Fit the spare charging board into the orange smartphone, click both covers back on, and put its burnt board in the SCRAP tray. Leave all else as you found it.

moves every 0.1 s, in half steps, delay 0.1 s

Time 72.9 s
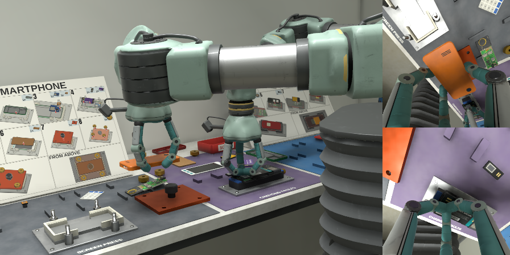C512 R527588515499600500585500553000t500495632i505503632m495504632e573508563 L476569487500600500447500585055t500547648i523480646m479480647e486515417

R507460500t500510491i483490483m516490484 L539502517502500499500
R521428512t500488503i506504501m493503501 L570506532
R540406530t500474506i525515507m475514507 L595510544
R569414554t500473507i527516507m473516508 L617512553
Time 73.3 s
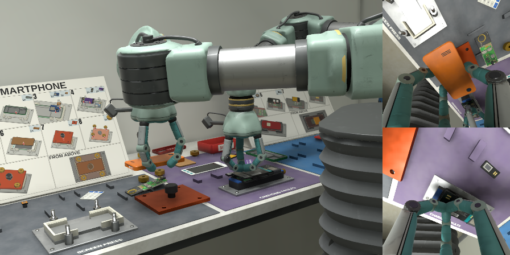C512 R528582515500600500585500553003t500489633i507504632m492504632e576502565 L481570490500600501447500585055t500547648i523480646m479480647e487517420

R594434576t500479505 L628514560502500499500
R610458589 L634516564
R617472597 L635516565e531534583
R619478595e646484557 L635516565502500499500e536536587
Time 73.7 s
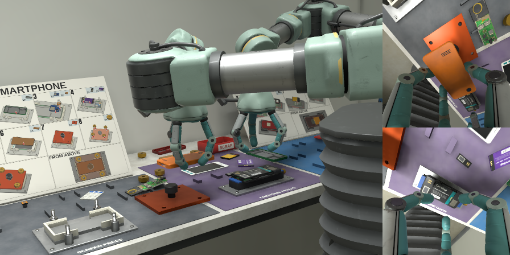C512 R541572527499600500585501553058t500463639i532518639m468518639e594496575 L500572499500600501447499585055t500547648i523480646m479480647e490521431

R619480595 L635518562
R619478595 L632516562504500499500
R618478594 L631516560
R616480590 L623518556
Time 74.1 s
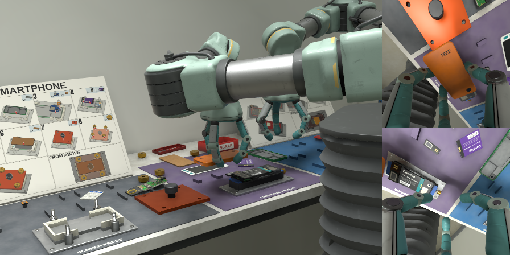C512 R559569542499600500585501553059t500462640i532518639m467519640e619495582 L520575509501600502447499585055t500547648i523480646m479480647e496525444

R608482583 L612520549
R588486568 L580530535
R566488550 L547534519
R539492529 L519528506502500499500
